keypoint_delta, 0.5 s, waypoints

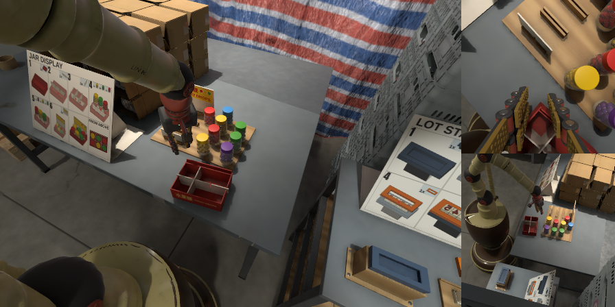R -140 511 476, -11 97 22, 90 0 44, 30. Base. Camera 632, 3 76 65, 100 -4 0

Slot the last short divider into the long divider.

R479506619493500453451500496
